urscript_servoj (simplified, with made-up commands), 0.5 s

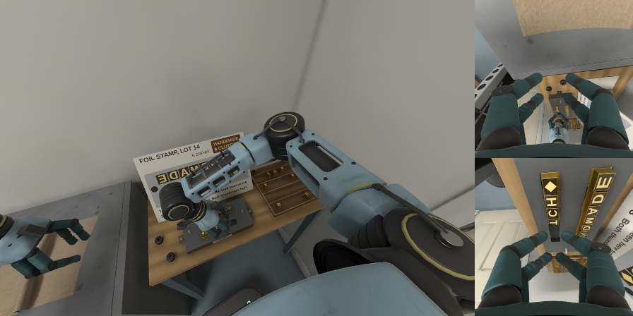R joints 87 17 -109 107 86 -99 100, 347 -102 922, -8 -46 -88, 99 -16 0, 19, tips 18 -16 131, 19 18 131, -19 10 128, -19 -10 128. L joints 111 71 -116 111 -69 76 19, 421 265 1018, -8 -28 -96, 96 -27 0, 33, tips 19 25 131, 19 -24 131, -19 -24 131, -19 24 131. Torso joints 751. Base. Head -28 45. Camera 126 -36 1454, 62 -34 -71, -48 -88 0
right: servoj([1.5248, 0.2968, -1.9060, 1.8599, 1.5094, -1.7271, 1.7484])
right: rq_move(213)
right: set_thumb([0.018, -0.016, 0.131])
right: set_index([0.019, 0.018, 0.131])
right: set_middle([-0.019, 0.010, 0.128])
right: set_ring([-0.019, -0.010, 0.128])
left: servoj([1.9430, 1.2426, -2.0227, 1.9324, -1.2130, 1.3335, 0.3281])
left: rq_move(180)
left: set_thumb([0.019, 0.025, 0.131])
left: set_index([0.019, -0.024, 0.131])
left: set_middle([-0.019, -0.024, 0.131])
left: set_ring([-0.019, 0.024, 0.131])
set_torso([0.751])
set_base([0.000, 0.000, 0.0000])
set_head([-0.4968, 0.7846])

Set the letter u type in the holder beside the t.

right: servoj([1.6932, 0.8557, -2.1089, 2.3060, 1.2403, -1.6725, 1.4137])
right: rq_move(208)
right: set_thumb([0.018, -0.018, 0.131])
right: set_index([0.019, 0.019, 0.131])
right: set_middle([-0.019, 0.018, 0.131])
right: set_ring([-0.019, -0.018, 0.131])
left: servoj([1.9442, 1.2440, -2.0223, 1.9329, -1.2129, 1.3349, 0.3279])
left: set_thumb([0.019, 0.024, 0.131])
